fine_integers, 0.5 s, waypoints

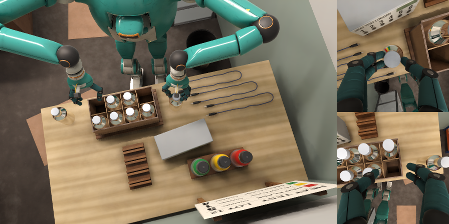R 434 -169 221, 37 4 -93, 11 -99 0, 60, tips 0 -39 146, 12 38 147, -12 38 146. L 406 183 157, 27 -2 -96, -14 -99 -1, 34, tips 0 26 145, 12 -25 147, -12 -25 147. Base. Camera 713 145 1238, -21 0 -98, 1 100 0
43442,-16894,22109,-30580,-1698,-5918,5996,0,-3941,14562,1152,3774,14678,-1152,3756,14619,40600,18336,15721,30985,-2164,4338,3355,0,2563,14547,1151,-2490,14689,-1152,-2514,14654,0,0,0

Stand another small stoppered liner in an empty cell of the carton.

46058,-28271,21116,-31073,1772,-5698,6188,0,-4037,14560,1152,3880,14677,-1152,3876,14612,40596,18347,15752,30982,-2162,4335,2666,0,2449,14566,1152,-2252,14695,-1151,-1589,14655,-2,1,1
